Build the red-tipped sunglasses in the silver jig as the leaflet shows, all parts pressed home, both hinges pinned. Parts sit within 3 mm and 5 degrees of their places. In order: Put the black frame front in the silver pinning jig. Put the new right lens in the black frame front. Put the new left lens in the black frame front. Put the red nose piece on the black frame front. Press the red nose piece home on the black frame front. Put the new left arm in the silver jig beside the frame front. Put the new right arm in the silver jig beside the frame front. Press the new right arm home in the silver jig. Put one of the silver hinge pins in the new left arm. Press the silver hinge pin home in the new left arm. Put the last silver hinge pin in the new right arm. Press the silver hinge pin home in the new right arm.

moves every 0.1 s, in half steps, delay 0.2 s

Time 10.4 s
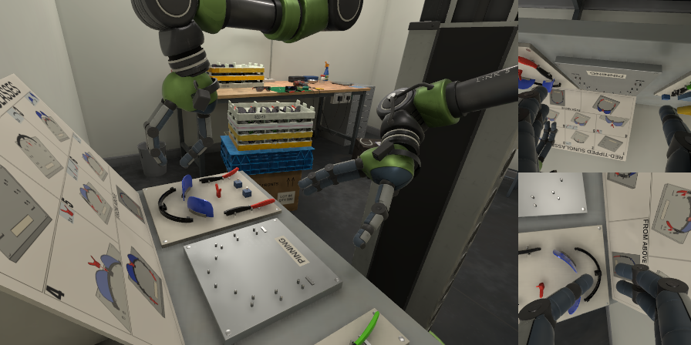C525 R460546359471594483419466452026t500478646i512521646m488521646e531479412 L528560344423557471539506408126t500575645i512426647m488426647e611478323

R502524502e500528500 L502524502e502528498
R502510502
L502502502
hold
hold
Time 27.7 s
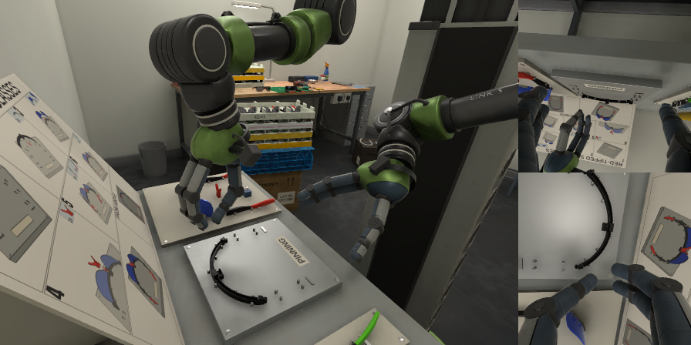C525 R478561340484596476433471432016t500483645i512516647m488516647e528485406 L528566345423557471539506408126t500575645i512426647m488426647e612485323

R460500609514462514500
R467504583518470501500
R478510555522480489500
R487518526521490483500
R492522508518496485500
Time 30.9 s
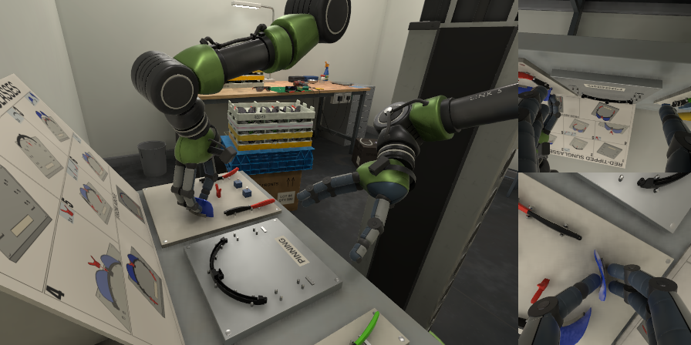C525 R468570364496600493455492411007t500487645i512512647m488511647e524485406 L528566344423557471539506408126t500575645i512426647m488426647e612485323

Rt500505500i500495500
Rt500501500i500499500m500498499
Rt500505497i500496498m500493497
Rt500511493i500491495m500489494
Rt500515492i500489494m500487493
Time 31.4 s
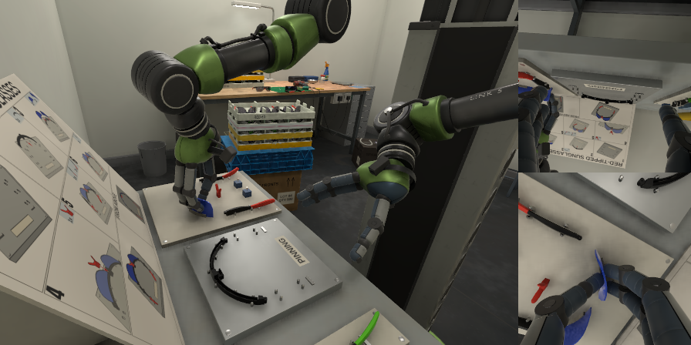C525 R468570364496600493455492411000t500491646i512507647m488506648e524485406 L528566344423557471539506408126t500575645i512426647m488426647e612485323

hold
hold
hold
hold
R502498502
hold
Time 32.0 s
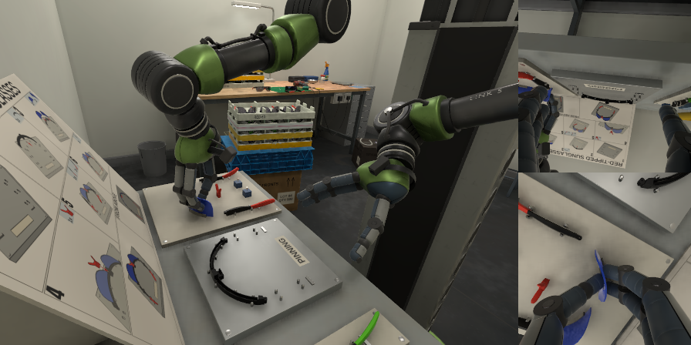C525 R468570364496600493455492411000t500492644i512505646m488505646e524485406 L528566345423557471539506408126t500575645i512426647m488426647e612485323

hold
R502488502
R502478502
R504466498492500508500
R510460492487500516500
R521464467483500519500
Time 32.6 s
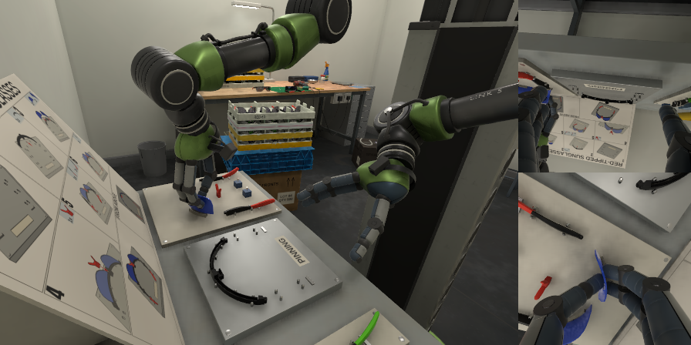C525 R468569364496600493455492411000t500493644i512505646m488505646e525485406 L528566344423557471539506408126t500575645i512426647m488426647e612485323

R534470437485500517500
R543482408488500508500
R548490390492500502500
R550496384
R552498382496500496500
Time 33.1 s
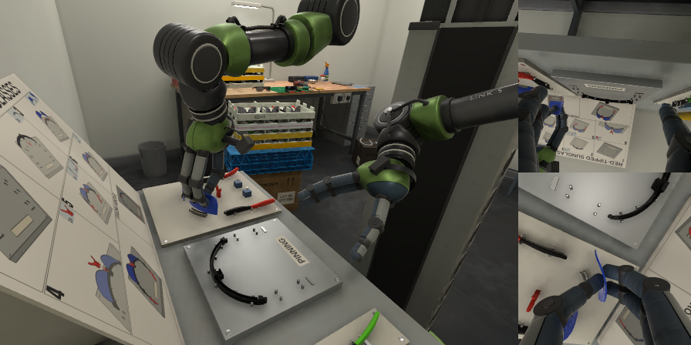C525 R474562353486597483457478413000t500493644i512505646m488505646e530485410 L529565345423557471539506408126t500575645i512426647m488426647e612485323

R554498382496500494500
R554498384496500494500
R552498386496500494500
R548498394
R537500415506500492500
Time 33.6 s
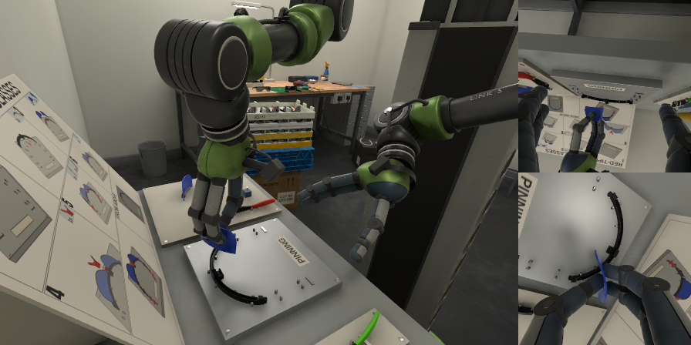C525 R483562330488597481456477413000t500493644i512505646m488505646e525484398 L528566344423557471539506408126t500575645i512426647m488426647e612485323

R526504441514500490500
R513508468520500489500
R506512486520500489500
R502508498516500493500
R502504502508500496500
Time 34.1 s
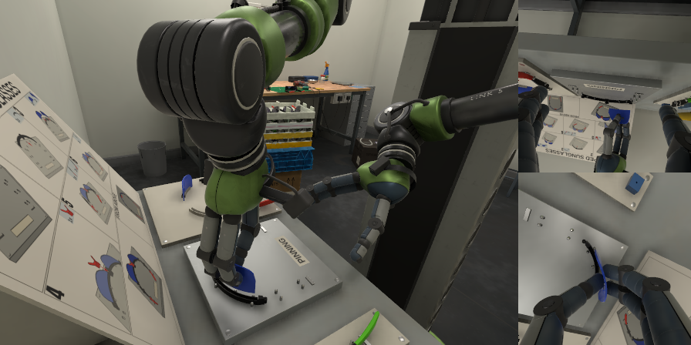C525 R491563313493599488455486412000t500493644i512505646m488505646e519478381 L529566344423557471539506408126t500575645i512426647m488426647e612485323

hold
R502498502
hold
hold
R502506504496496502500
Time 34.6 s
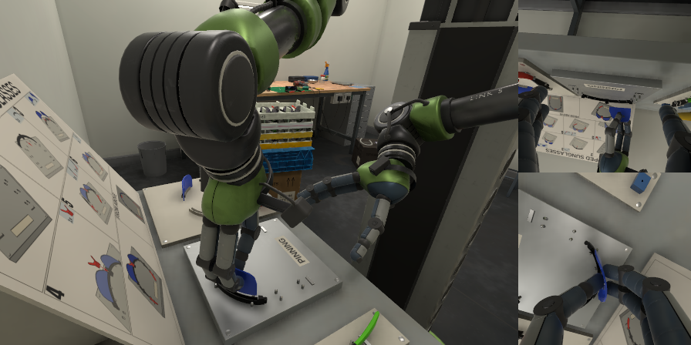C525 R491564313496600493454492411000t500493644i512505646m488505646e517475375 L529566344423557471539506408126t500575645i512426647m488426647e612485323

R504510508494494504500
R504516510494494504500
R504514510
R502516508
R502514504498500502500
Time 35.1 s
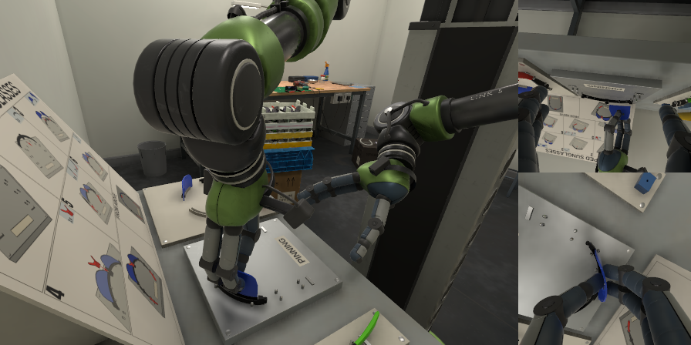C525 R491566314495599490457489410000t500493644i512505646m488505646e518477377 L528566344423557471539506408126t500575645i512426647m488426647e612485323

hold
hold
R502500502500500500500
hold
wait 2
R502504502
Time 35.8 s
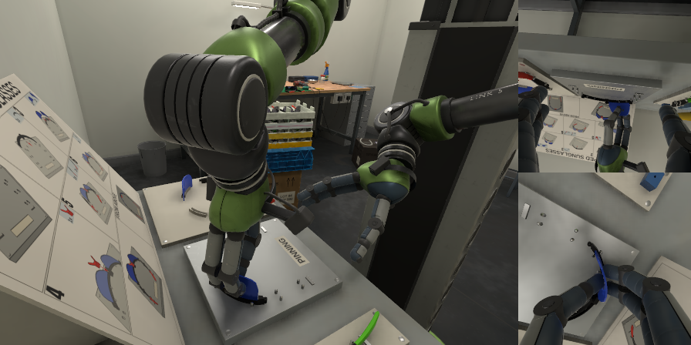C525 R491568315494599489457488410000t500493644i512506646m488505646e519477378 L529566344423557471539506408126t500575645i512426647m488426647e612485323

R502508504
R502512504
R502516506
R504518506
R504522506
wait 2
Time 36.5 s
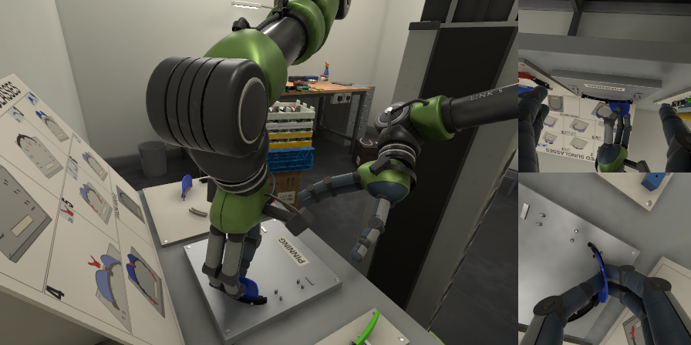C525 R492569315493599489457487410000t500493644i512506645m488505646e518476377 L529566345423557471539506408126t500575645i512426647m488426647e611485323

R504518506
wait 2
R504516506
R502510504
R502502504
R500496502
R500490500
R500490500
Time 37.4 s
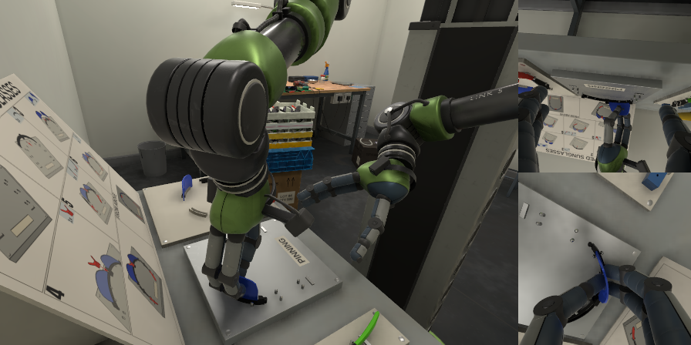C525 R491569315493599489457487410000t500494643i512506645m488506646e518477377 L529566345423557471539506408126t500575645i512426647m488426647e612485323

hold
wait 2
Rt500507497i500494498m500493497
Rt500500499i500499500m500499500
Rt500499500i500501500m500501500
Rt500498500i500503500m500503500
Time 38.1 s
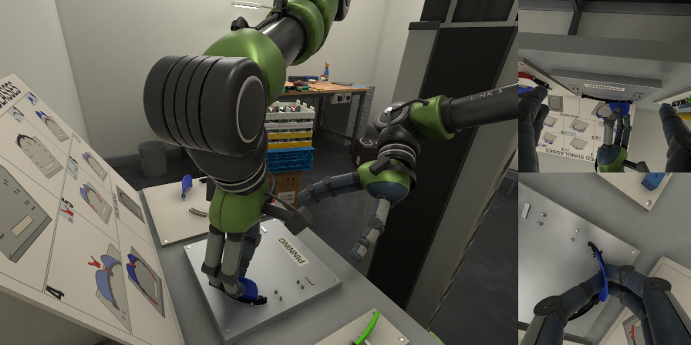C525 R491569315494599490457488410000t500493644i512507646m488506646e519477378 L529565344423557471539506408126t500575645i512426647m488426647e612485322

Rt500497499i500504499m500504499
Rt500494500i500507500m500508500
Rt500493501i500506500m500507500
Rt500496501
Rt500498501i500503500m500503500
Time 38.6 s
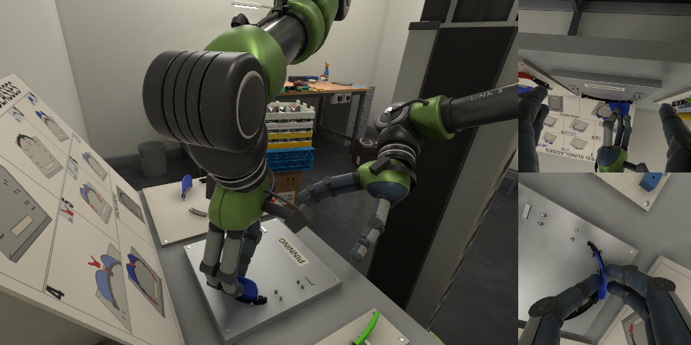C525 R491568314494599489457488410005t500488644i512511646m488510646e519477378 L529565344423557471539506408126t500575645i512426647m488426647e612485323

hold
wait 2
R502482502
R500466504498498500500
R494458514494490504500
R489462530490478508500
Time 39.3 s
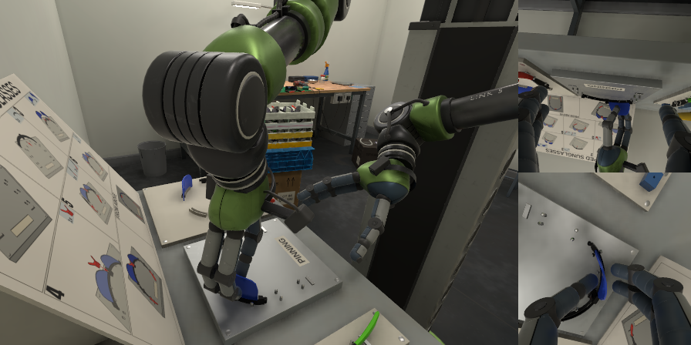C525 R491567315494599490457488410015t500483645i512516646m488516647e519477378 L529566344423557471539506408126t500575645i512426647m488426647e612485323

R482474545494468508500
R476486555500460506500
R472496557504458506500
R472500557506456506500
R474500557506456506500
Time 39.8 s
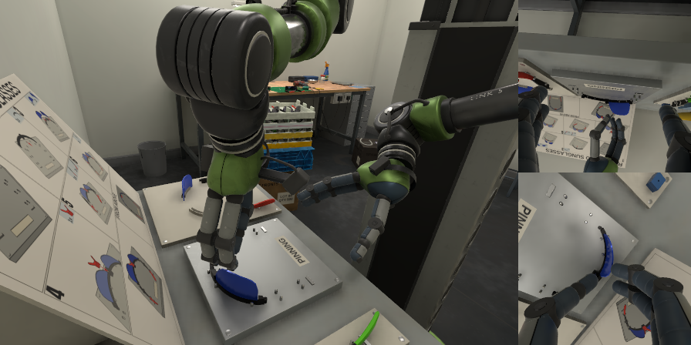C525 R489560320492598485473483405015t500483645i512516646m488516647e522481388 L529565345423557471539506408126t500575645i512426647m488426647e612485323

R474498557506454504500
R474498559506454504500
R472498557506454504500
R472500557506456506500
R472500557506456506500
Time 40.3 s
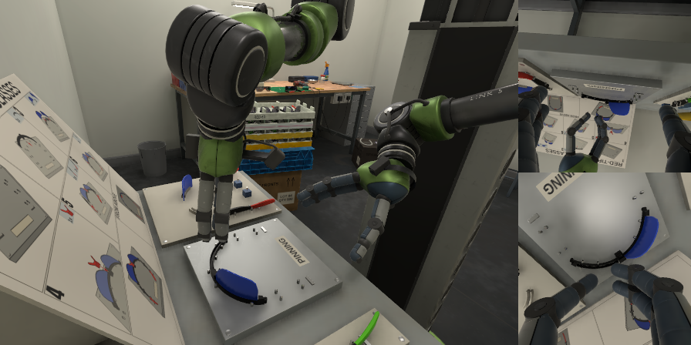C525 R483560332494599486505487401015t500483645i512516646m488516647e525484397 L528566344423557471539506408126t500575645i512426647m488426647e612485323

R474500557506456506500
R474498557506454504500
R474500559506454504500
R474498557506454504500
R472500557506456504500
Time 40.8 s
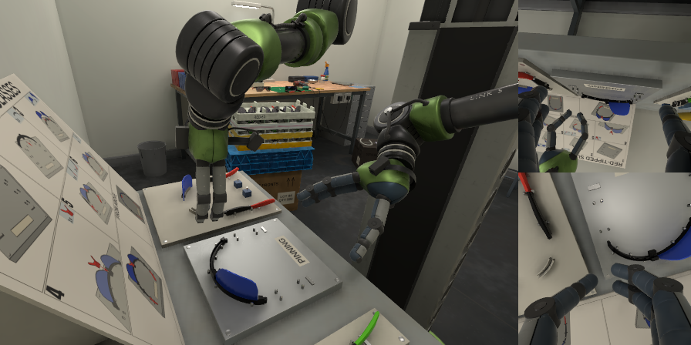C525 R476561344496599489538491408015t500483645i512516646m488516647e529485406 L528566344423557471539506408126t500575645i512426647m488426647e612485323

R472500557504456504500
R472500557504456504500
R474498557504454504500
R474498559504454502500
R474498557504454502500
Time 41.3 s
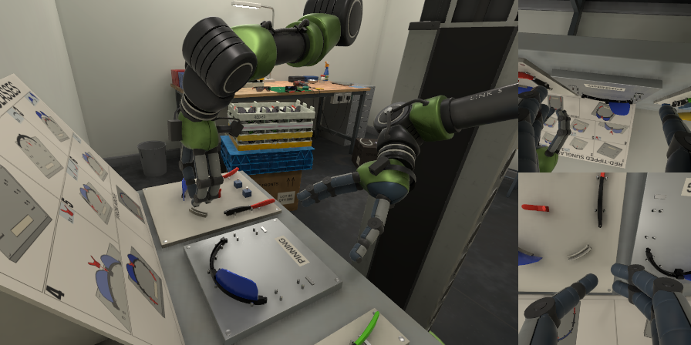C525 R471561355497600491563495423015t500483645i512516646m488516647e534486415 L528566344423557471539506408126t500575645i512426647m488426647e612485323

R472498557504456502500
R474500557504456502500
R472498557504456502500
R474500557504454502500
R474498557502454502500
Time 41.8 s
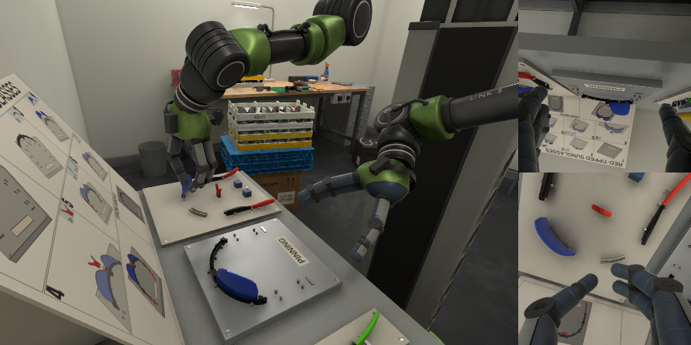C525 R464560368500600494587497451015t500483645i512516646m488516647e541485421 L528566345423557471539506408126t500575645i512426647m488426647e612485323

R474500557502454502500
R474500555504456500500
R474504551504458496500
R481516539506470492500
R487524522506482490500
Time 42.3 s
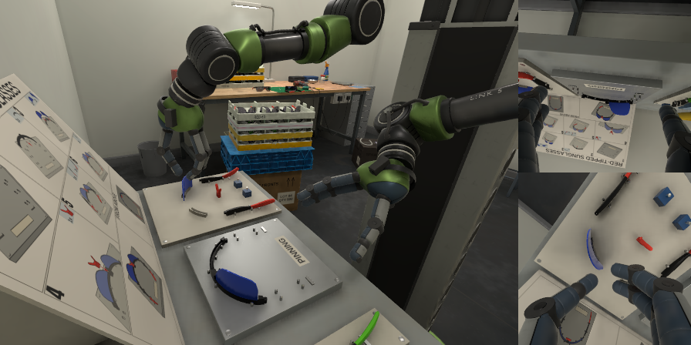C525 R459561380501600496598498482015t500483645i512516646m488516647e547484422 L528566345423557471539506408126t500575645i512426647m488426647e612485323

R494522508
R500512502502498496500
hold
hold
hold
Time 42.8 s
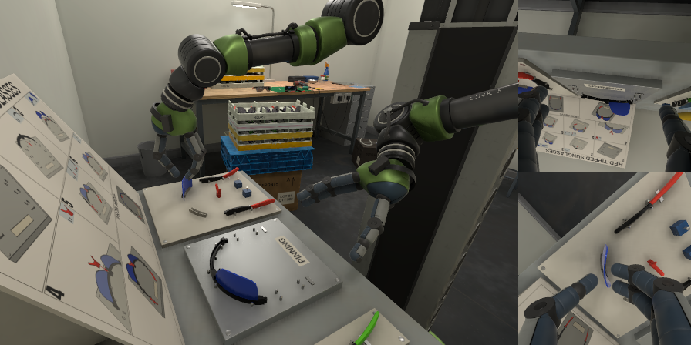C525 R456564385507600499600493496015t500483645i512516646m488516647e545485419 L528566345423557471539506408126t500575645i512426647m488426647e612485323

R502508502
R502518500
R502526500
R504528500
R502524500
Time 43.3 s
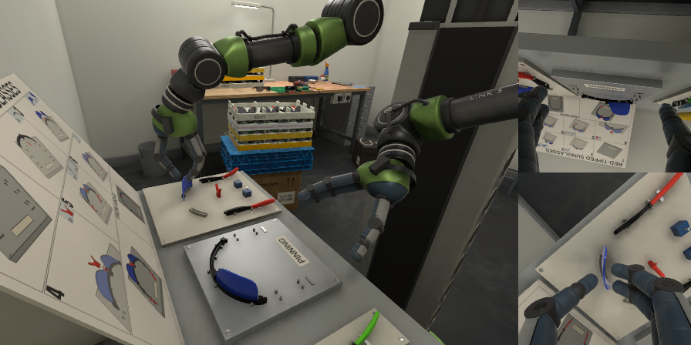C525 R456565385508600499600492495015t500483645i512516646m488516647e545485419 L529566345423557471539506408126t500575645i512426647m488426647e612485323

R502516502
R502508500500502500500
hold
R502500500
hold
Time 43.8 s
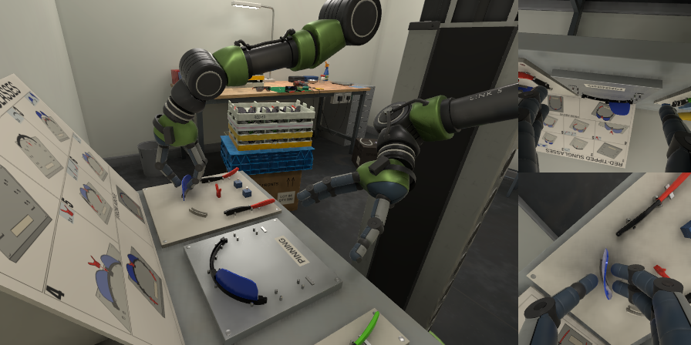C525 R456570385508600499600492495015t500483645i512516646m488516647e543485419 L528566345423557471539506408126t500575645i512426647m488426647e612485323

Rt500504500i500497500m500496500
Rt500505500i500496500m500495500
Rt500505500m500495500
Rt500505500i500496500m500495500
Rt500505500i500496500m500495500
Rt500505500i500496500m500495500
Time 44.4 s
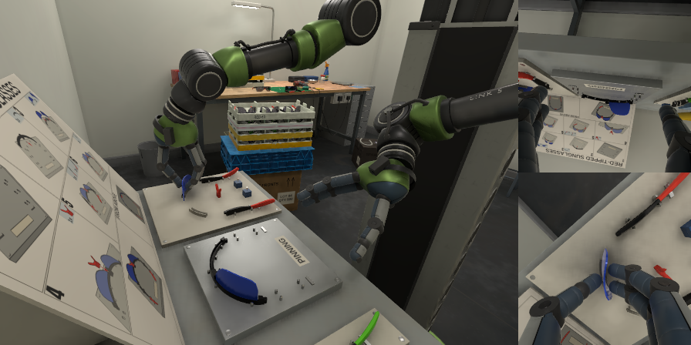C525 R456570385508600499600492494007t500488645i512512646m488511647e543485419 L528566345423557471539506408126t500575645i512426647m488426647e612485323

Rt500504500i500496500m500495500
Rt500499500i500496501m500500499
Rt500505498i500498499m500496498
Rt500511494i500494497m500492496
Rt500517492i500491495m500488495
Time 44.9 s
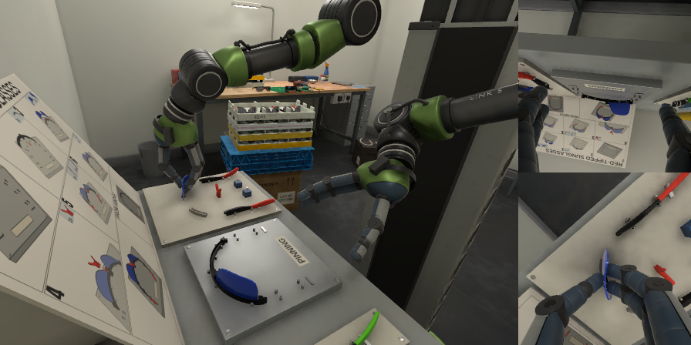C525 R456570385508600499600492495000t500491646i512509647m488508647e543485419 L528566345423557471539506408126t500575645i512426647m488426647e612485323

Rt500516492i500489495m500487495
hold
Ri500489495m500487494
hold
hold
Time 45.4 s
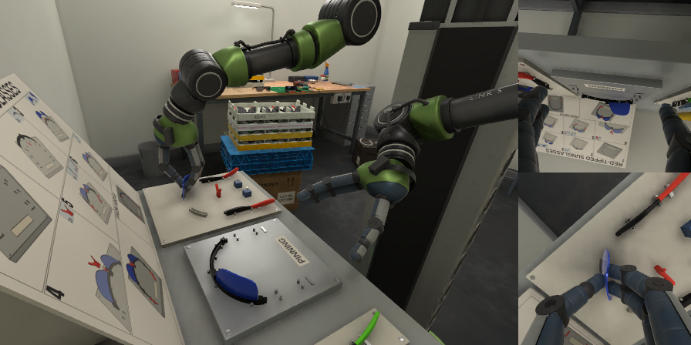C525 R456570385508600499600492495000t500493645i512508646m488507647e543485419 L528566345423557471539506408126t500575645i512426647m488426647e612485323

R502488500
R502476500
R506460494498500506500
R511454482496500510500
R526462449494500510500
R539474417
R550488392496500502500
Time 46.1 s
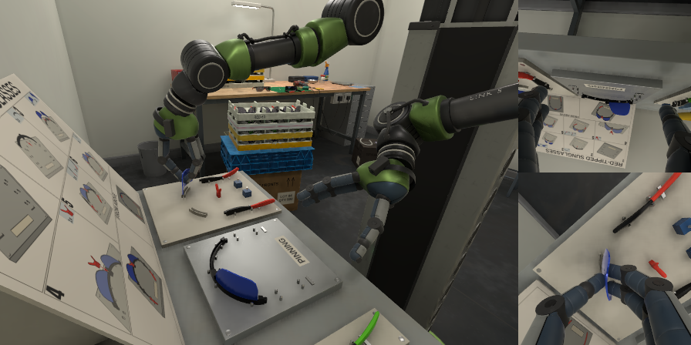C525 R457565384505600499600495495000t500493645i512508646m488507647e546485420 L528566345423557471539506408126t500575645i512426647m488426647e612485323

R554494380
R556498378496500498500
R556498376
R556498376496500498500
R556498378496500498500
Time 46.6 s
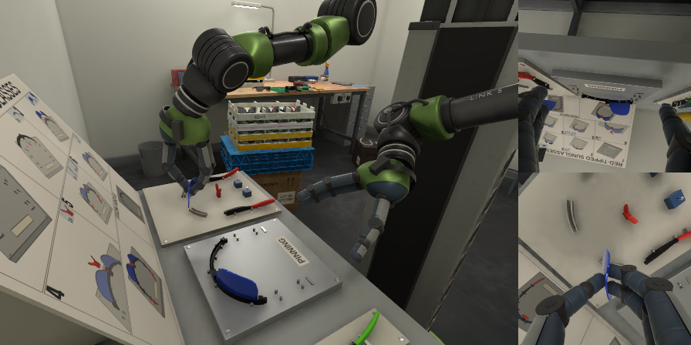C525 R466562363502600496600498495000t500493645i512508646m488507647e542485422 L528566345423557471539506408126t500575645i512426647m488426647e612485323

R554498384
R548500396498500496500
R533508425504500492500
R520514455510500490500
R507514482510500492500
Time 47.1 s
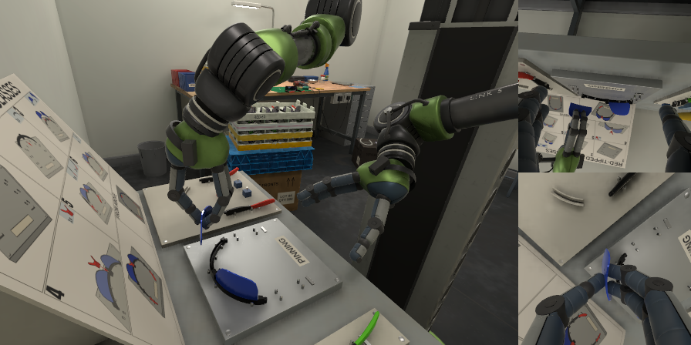C525 R476562340503600495600497495000t500493645i512508646m488507647e534486413 L528566345423557471539506408126t500575645i512426647m488426647e612485323

R504506494
hold
hold
R504504504498498494500
R506510504496496492500
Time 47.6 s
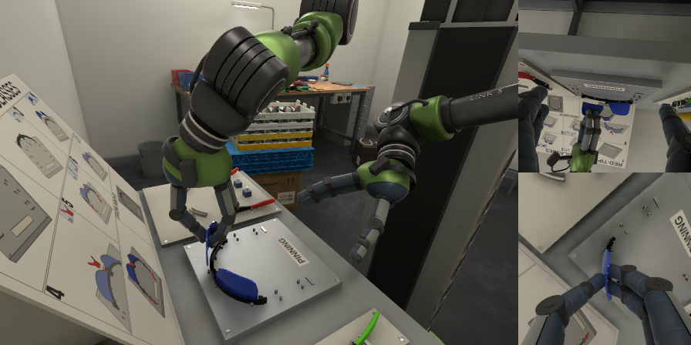C525 R480564332508600499600492494000t500493645i512508646m488507647e530485406 L528566344423557471539506408126t500575645i512426647m488426647e612485323

R506516504496494492500
R506516502t500514493i500488494
R504516502
R504512502
R504508502
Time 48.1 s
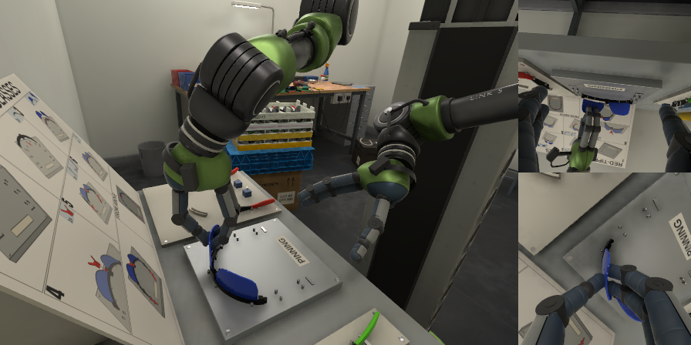C525 R480566332511599498599489497000t500493645i512508646m488507647e530485407 L528566344423557471539506408126t500575645i512426647m488426647e612485323

hold
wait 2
R502504502
R502510502
R502514504
R502516504
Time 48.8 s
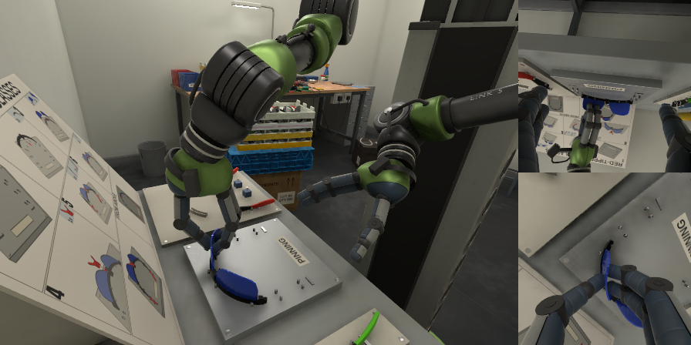C525 R481568332512599498599488497000t500493645i512508646m488507646e530485406 L528566344423557471539506408126t500575645i512426647m488426647e612485323

R502520504
R502522504
R502522506t500514493i500489496
R502520506
hold
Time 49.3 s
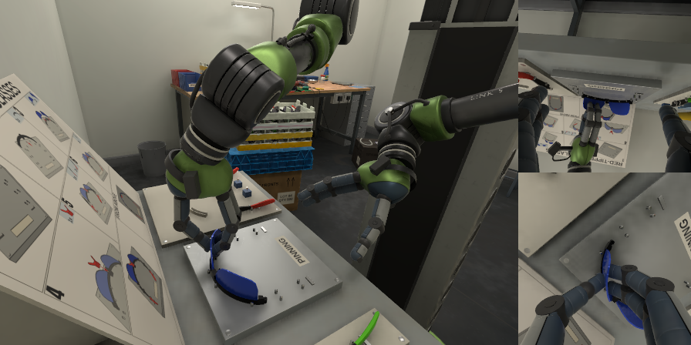C525 R481569332511599497599489498000t500494644i512508645m488508646e530485406 L529565345423557471539506408126t500575645i512426647m488426647e611485323

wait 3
R504512506
R504504504
R502498504
R502492502
R502492502
hold
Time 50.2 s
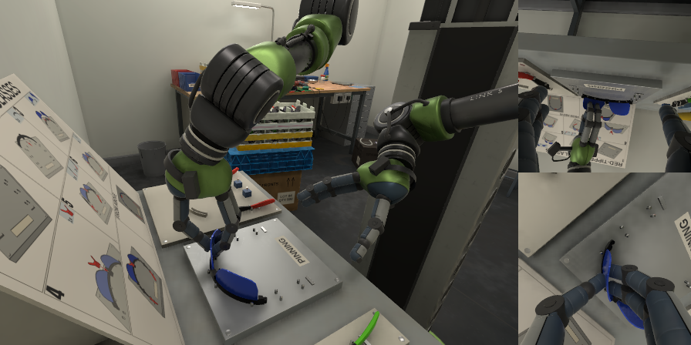C525 R481569332512599497599488497000t500494644i512509646m488508646e530485406 L528566344423557471539506408126t500575645i512426647m488426647e612485323

hold
R502494502
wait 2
Rt500508497i500494498m500494498
Rt500501500i500500501m500500501
Rt500499500i500501500m500501500
Rt500498499i500503499m500502499
Rt500497499i500504499m500504499
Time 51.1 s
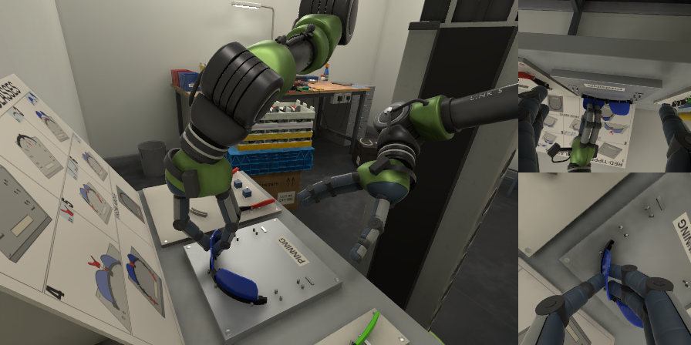C525 R481568332512599498599488497000t500493645i512510647m488509647e530485406 L528565344423557471539506408126t500575645i512426647m488426647e612485322

Rt500493500i500506500m500506500
Rt500492500i500504500
Rt500494501
Rm500502500
hold
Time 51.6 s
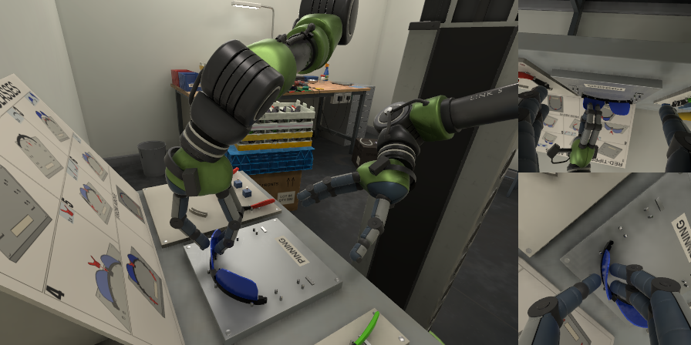C525 R481568332512599498599488497012t500486645i512515647m488514647e530485406 L528566344423557471539506408126t500575645i512426647m488426647e612485323

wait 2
R502484502
R500468504
R501452520498494504500
R497450542496488508500
R496462572497480516500
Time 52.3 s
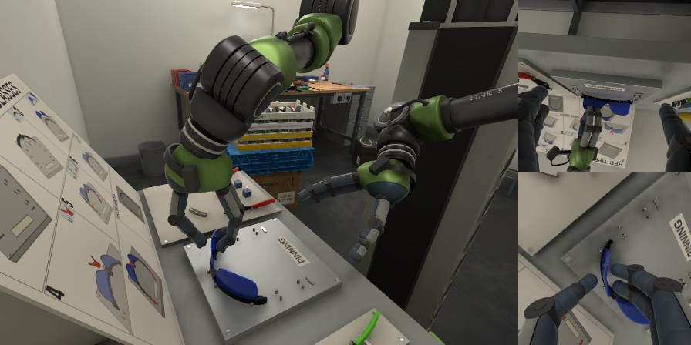C525 R481567332512599498599488497016t500483646i512516646m488516647e530485407 L528566344423557471539506408126t500575645i512426647m488426647e612485323

R495480594495472522500
R496494608495468526500
R494498612497466528500
R494498612497466528500
R494500612499466528500
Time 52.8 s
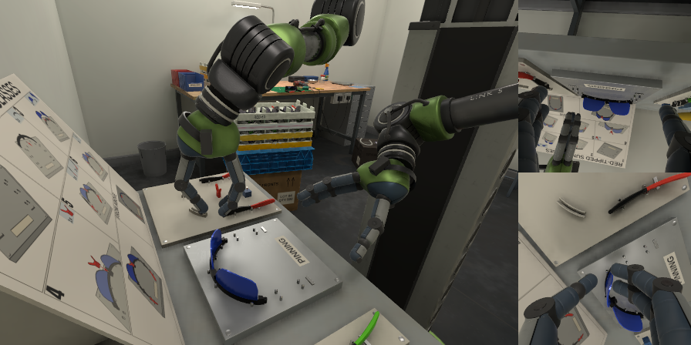C525 R480559347501600496599500512016t500483646i512516646m488516647e540485424 L529566345423557471539506408126t500575645i512426647m488426647e612485323

R494500612499466528500
R494502610501466530500
R494514602501468528500
R497528590503472524500
R496540562503482518500
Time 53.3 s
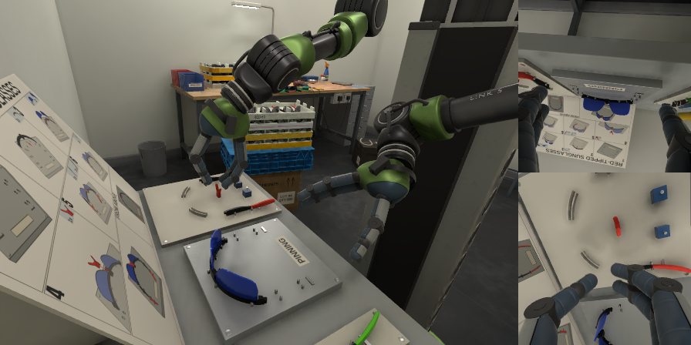C525 R477559370483598493591519536016t500483646i512516646m488516647e558479440 L528566345423557471539506408126t500575645i512426647m488426647e612485323

R497542534
R496532512
hold
hold
hold
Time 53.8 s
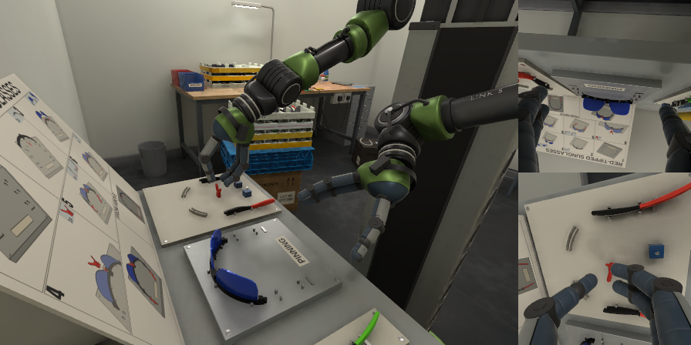C525 R477566382472596491583528548016t500483646i512516646m488516647e569476438 L529565345423557471539506408126t500575645i512426647m488426647e612485323

hold
hold
hold
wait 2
R498510498
R498520498498498500500
